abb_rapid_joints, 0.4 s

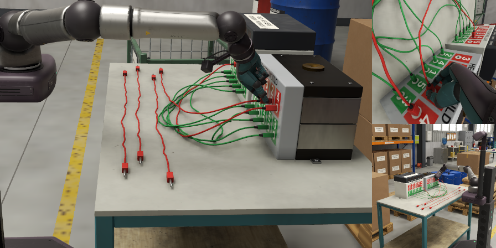R joints 51 76 77 46 -42 64 -125, 739 -254 133, 65 -24 -73, -3 94 -34, 2, tips 20 36 123, 16 61 125, 7 45 62, -10 43 56, -22 42 51. Torso joints 680. Base. Camera 357 -1601 574, 12 93 -36, 99 -11 5
MoveAbsJ [51.5,76.2,76.8,46.3,-42.2,63.6,-125.2], vmax, fine, tool0;
g_MoveTo 2.4;
Set_thumb [19.5,35.7,123.0];
Set_index [15.7,61.3,125.1];
Set_middle [6.9,45.0,62.3];
Set_ring [-10.1,43.4,55.6];
Set_little [-22.1,42.0,50.5];
Set_torso [680.4];
Set_base [0.0,0.0,0.0];

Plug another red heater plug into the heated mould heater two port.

MoveAbsJ [51.5,76.2,76.8,46.3,-42.2,63.2,-125.2], vmax, fine, tool0;
g_MoveTo 14.3;
Set_thumb [15.2,26.1,124.1];
Set_index [14.6,66.8,125.0];
Set_middle [6.9,44.0,68.5];
Set_ring [-10.1,41.4,59.6];
Set_little [-22.2,41.0,53.6];
Set_base [-0.1,0.0,0.0];
